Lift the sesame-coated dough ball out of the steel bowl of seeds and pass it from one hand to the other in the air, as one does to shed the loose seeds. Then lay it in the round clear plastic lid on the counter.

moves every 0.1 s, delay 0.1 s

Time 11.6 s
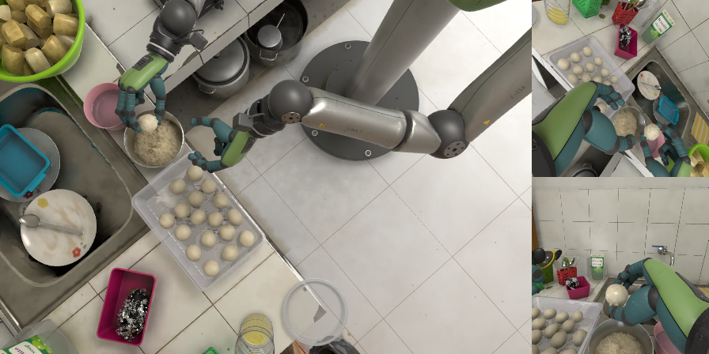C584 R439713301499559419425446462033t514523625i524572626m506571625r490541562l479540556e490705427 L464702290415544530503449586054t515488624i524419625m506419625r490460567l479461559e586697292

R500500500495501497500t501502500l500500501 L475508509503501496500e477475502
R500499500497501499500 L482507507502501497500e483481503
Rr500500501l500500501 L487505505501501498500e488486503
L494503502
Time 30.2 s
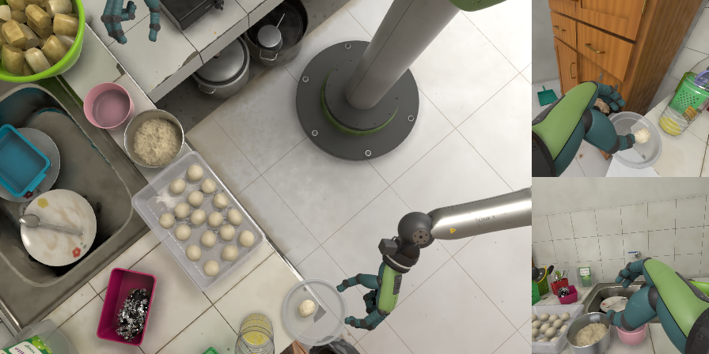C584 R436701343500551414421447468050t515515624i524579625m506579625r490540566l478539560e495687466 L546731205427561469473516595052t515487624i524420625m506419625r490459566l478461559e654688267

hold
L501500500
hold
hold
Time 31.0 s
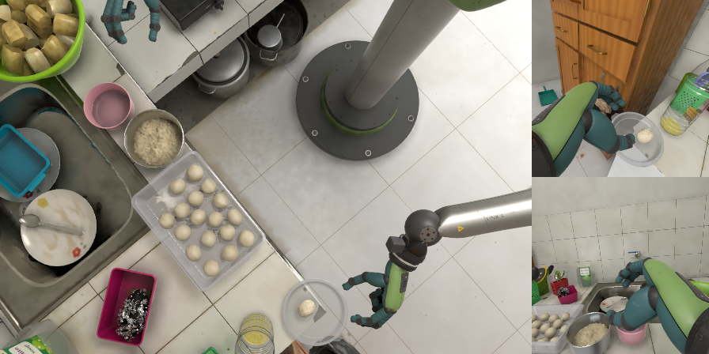C584 R436701342500551414421447468050t515515624i524579625m506579625r490540566l478539560e495687466 L548730206427561469473516595052t515487624i524420625m506419625r490459566l478461559e657687267

hold
hold
hold
hold
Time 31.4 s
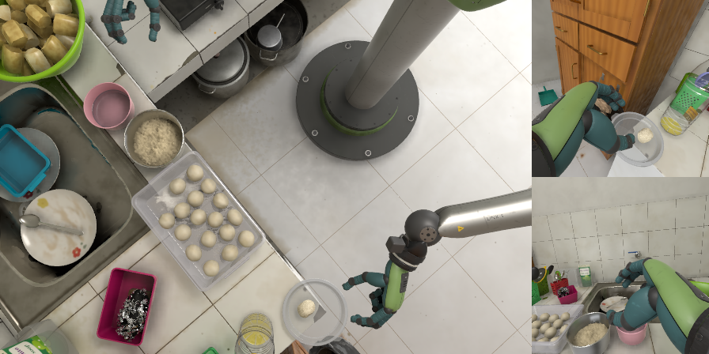C584 R436701342500551414421447468050t515515624i524579625m506579625r490540566l478539560e495687466 L548730206427561469473516595052t515487624i524420625m506419625r490459566l478461559e657687267

done
